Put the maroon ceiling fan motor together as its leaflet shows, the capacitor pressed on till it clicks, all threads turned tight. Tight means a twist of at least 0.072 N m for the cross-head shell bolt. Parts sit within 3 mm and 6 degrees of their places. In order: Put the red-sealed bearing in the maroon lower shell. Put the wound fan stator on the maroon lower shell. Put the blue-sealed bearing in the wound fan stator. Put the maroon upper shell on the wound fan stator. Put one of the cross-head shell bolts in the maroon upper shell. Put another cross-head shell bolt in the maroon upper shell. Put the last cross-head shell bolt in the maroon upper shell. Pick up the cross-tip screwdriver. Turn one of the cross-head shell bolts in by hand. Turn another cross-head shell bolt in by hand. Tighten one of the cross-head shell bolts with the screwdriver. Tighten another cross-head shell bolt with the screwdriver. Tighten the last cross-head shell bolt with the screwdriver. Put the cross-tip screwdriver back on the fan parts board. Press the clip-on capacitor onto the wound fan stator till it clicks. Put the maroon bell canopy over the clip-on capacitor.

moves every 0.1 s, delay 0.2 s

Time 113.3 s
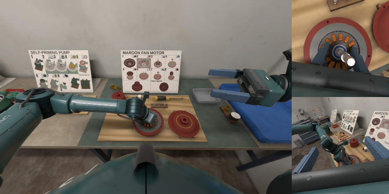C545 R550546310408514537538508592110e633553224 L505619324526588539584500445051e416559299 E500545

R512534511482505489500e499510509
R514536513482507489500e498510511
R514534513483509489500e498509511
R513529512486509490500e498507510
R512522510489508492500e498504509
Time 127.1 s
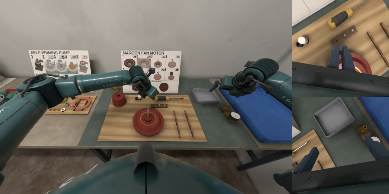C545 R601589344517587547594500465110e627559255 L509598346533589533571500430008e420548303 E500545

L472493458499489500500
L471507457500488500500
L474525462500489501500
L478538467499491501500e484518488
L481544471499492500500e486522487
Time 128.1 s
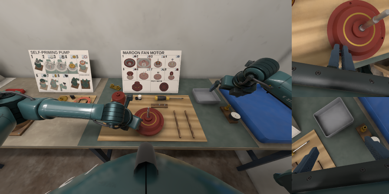C545 R601588344517587547594500465110e627559255 L488613315521589541588500453008e401556292 E500545

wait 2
L499502500
L499504500
L500505501
L500505501
L500505500
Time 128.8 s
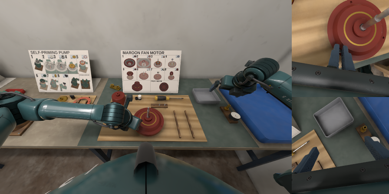C545 R601588344517587547594500465110e627559255 L487614315521589540589500453008e400557291 E500545

L500504500
L500502500
hold
hold
L500503500
L500505500500500500510
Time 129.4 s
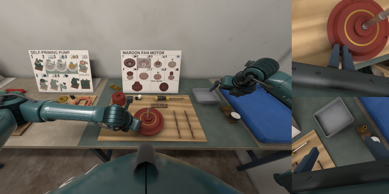C545 R601588344517587547594500465110e627559255 L487616315521589540588500453008e400558291 E500545

L500504501500500500505
hold
hold
L501500500
hold
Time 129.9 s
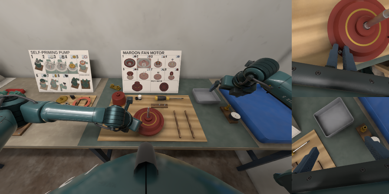C545 R601588344517587547594500465110e627559255 L487617315521589540589500453012e400559291 E500545

hold
R481508504500494500500 L501488500
R461515508499489500500 L498476501500499500500
R453517509499486500500 L484474506500495500500
R453517508500486500460 L469478512500490500500
R453517508500486500460 L462479514500488500500e475482484
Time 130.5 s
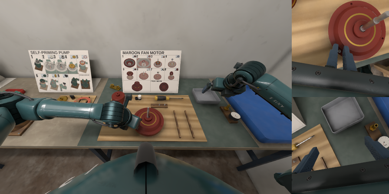C545 R588593347511587548597500478110e623565260 L484609316520589541590500456013e398555290 E500545

R454517508500486500460 L461479514500488500500e475481482
R454517509499486500460 L461480515500488500500e475484480
R454517508499486500460 L461480515500487500500e480486481
R454517508500486500460 L461480514500487500500e481488480
R454517508500486500460 L461479514500488500500e483487480
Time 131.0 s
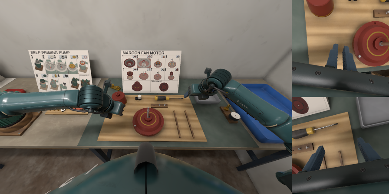C545 R562603351498588548600500504070e612573271 L463598324510589545598500478013e385546280 E500545

R454517507500486500465 L461480514500488501500
R454517507499486500500 L464482513500489501500
R454517508499486500500 L478489508500493500500
R457516507500487501500
R474510504500492501500 L500500500
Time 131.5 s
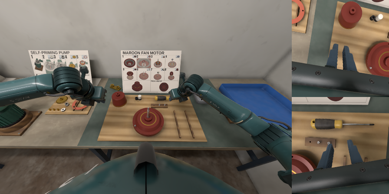C545 R537612355486588545595499530026e598579280 L445589330501589546600500498013e377541271 E500545

hold
R500499500
L500500500
R500502500
R501513501
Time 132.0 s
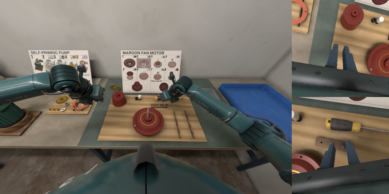C545 R530615356482588543593500537026e594580282 L445589330501589546600500498013e377541271 E500545

R501524502
R501522501
R500514500
R500506500
R500503500
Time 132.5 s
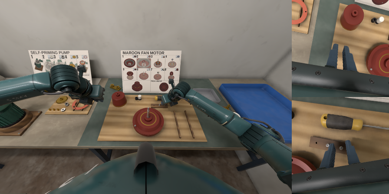C545 R531624357482588543593500537026e593583280 L445589331501589546600500498013e377541271 E500545

hold
hold
R500500500500500500474
hold
hold
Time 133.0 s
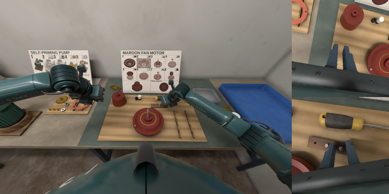C545 R531624357482588544593500537021e593583280 L445589331501589546600500498013e377541271 E500545

hold
hold
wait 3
R500494500
R500487500
R500482500
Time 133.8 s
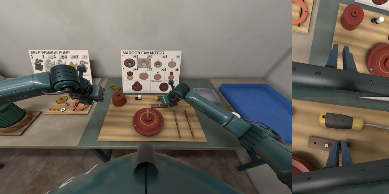C545 R531624357482588543593500537008e594583280 L445589331501589546600500498013e377541271 E500545

R499479497500499500500
R495474482500495500500
R491471466500491500500
R489476456500489500500
R487485452499488499500
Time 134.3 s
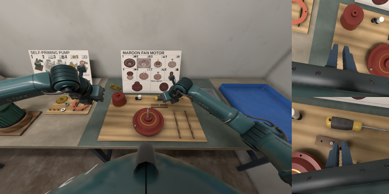C545 R529612352480588543591500542008e597579280 L445589330501589546600500498013e377541271 E500545

R486495449499487499500
R486503448499486500500
R487511448499486500500
R488515452499488500500
R492511471500492501500
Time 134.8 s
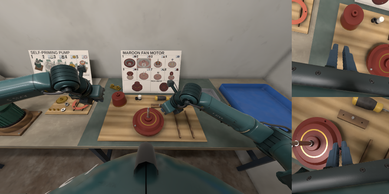C545 R522608325471588537579500562008e604580273 L445589331501589546600500498013e377541271 E500545

R497504490
hold
hold
R499505500
R499509500
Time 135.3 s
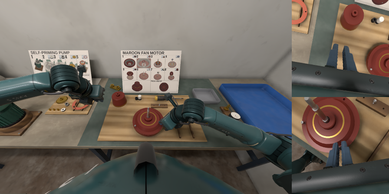C545 R520611315467588534572500569008e606582270 L445589331501589546600500498013e377541271 E500545

R500508500
R501506500
R501505500
R500504500
hold
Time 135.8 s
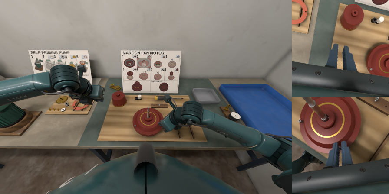C545 R520615315467588534572500569008e606583269 L445589331501589546600500498013e377541271 E500545

R500501500
hold
hold
R500502500
R500504500500500499510
R500505500499500499505
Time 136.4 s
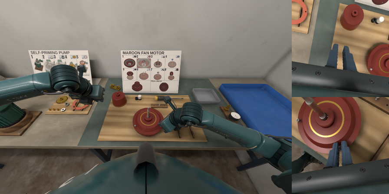C545 R520616315467588534572500569008e606583268 L445589331501589546600500498013e377541271 E500545

hold
hold
hold
hold
R500487500
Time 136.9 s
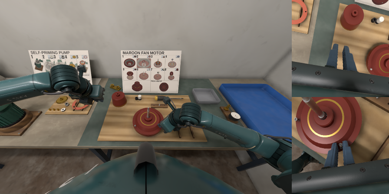C545 R519617315468589534572500569013e605584268 L445589331501589546600500498013e377541271 E500545

R500476503500501500500
R501479517496506498500
R503489531492510495513
R503494537490512494500
R503495537490513494500
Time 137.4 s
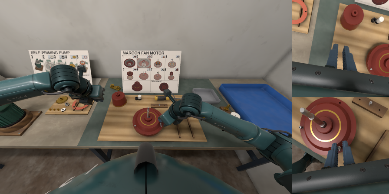C545 R520609322474591531578501563018e601581276 L445589331501589546600500498013e377541271 E500545

R503497537490513494500
R503501537490513494500
R503507537489513493500
R503514537490513493500
R502522537490512494500
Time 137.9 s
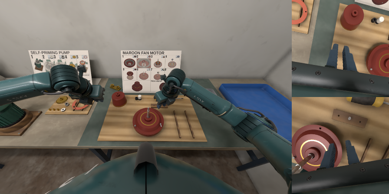C545 R522609342491598515591502542026e585575291 L445589331501589546600500498013e377541271 E500545

R503526534491512495500
R502518521495508496500
hold
hold
hold
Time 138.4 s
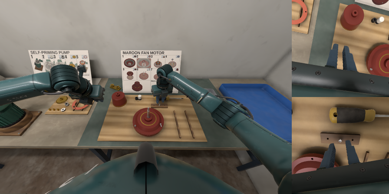C545 R523618355500600503596499526026e572571297 L445589331501589546600500498013e377541271 E500545

hold
hold
R500509501
R500517501
R499517500
R500511500
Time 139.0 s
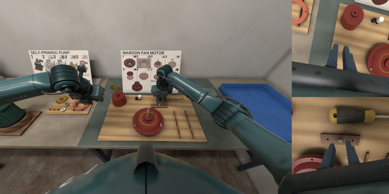C545 R523621355500600503596499526026e571573297 L445589331501589546600500498013e377541271 E500545

R500506500
R500503500
hold
hold
R500500500500500500474
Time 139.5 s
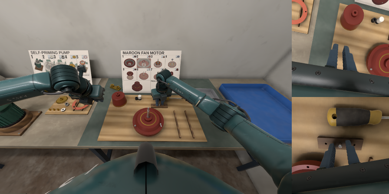C545 R523625355500600503596499526026e571574296 L445589331501589546600500498013e377541271 E500545

hold
hold
hold
hold
hold
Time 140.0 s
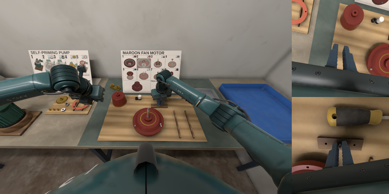C545 R523625355500600503596499526008e571574296 L445589331501589546600500498013e377541271 E500545

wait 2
R500494500
R500487500
R500481500
R497479498
R483478489500505500500
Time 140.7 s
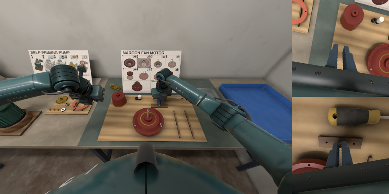C545 R522622355500600504596499527008e572572297 L445589331501589546600500498013e377541271 E500545

R467480479500509500500e484503501
R458491473500511500500e477508500
R459502473499511500500e480504501
R474505483499507500500e489499502
R491502494
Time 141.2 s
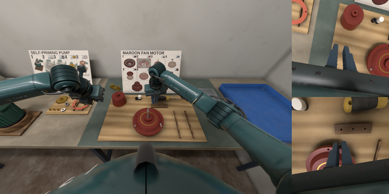C545 R508613346500600504599499513008e564573298 L445589331501589546600500498013e377541271 E500545

hold
hold
R500501500
R499503499
R499504499
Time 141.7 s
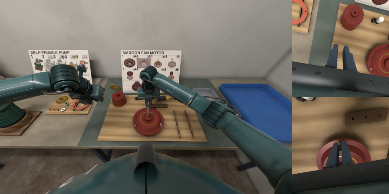C545 R504614343501600503600499509008e563572298 L445588331501589546600500498013e377541271 E500545

R500505500
R500505500
R500505500
hold
R500501500
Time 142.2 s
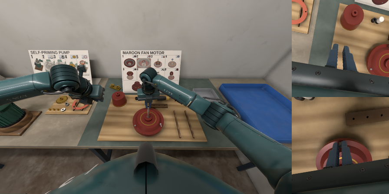C545 R504616343501600503600499509008e563573298 L445588331501589546600500498013e377541271 E500545

hold
hold
R500503500
R500505500500500500510
R500506500500500500505
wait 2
R500499500
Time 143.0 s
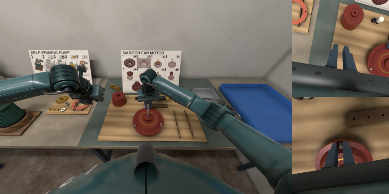C545 R504618343501600503600499509013e563574297 L445588330501589546600500498013e377541271 E500545

hold
hold
R500487500
R501477501501499500500
R506483506502493502500
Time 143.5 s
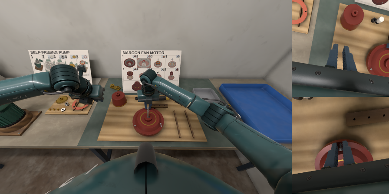C545 R503616343500600503600499509013e563573298 L445588331501589546600500498013e377541271 E500545

R511495511503486504500
R513501513503483505500
R514501513504482505500
R514501512504482505500
R513502512504482505534
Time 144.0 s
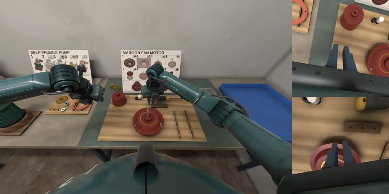C545 R509612348492599508594505533013e571571298 L445588331501589546600500498013e377541271 E500545

R513502512504482505500
R514501512504482505500
R514501512504482505500
R513501512504482505500
R513501512504483505500
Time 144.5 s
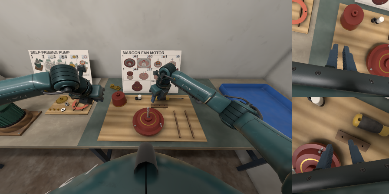C545 R516613355479597511577509563046e580570296 L445588331501589546600500498013e377541271 E500545

R513501512504483505500
R513501511504482505500
R514501511504482505500
R514501512504482505500
R513501512504482505500
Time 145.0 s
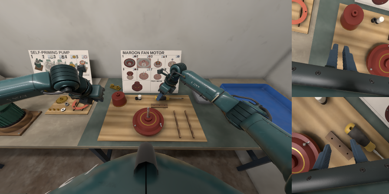C545 R524613361467594508551510586047e584569295 L445588331501589546600500498013e377541271 E500545

R513501511505482505500
R514500511505482504500
R514500511504482504500
R513501511504482505500
R514501511504482505500
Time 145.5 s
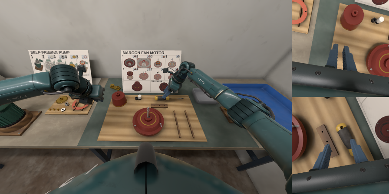C545 R531614367456590502518506598047e583566296 L445588331501589546600500498013e377541271 E500545

R513500510504484504500
R508500505503490503500
R502501502501496501500
R501501500
R500500500
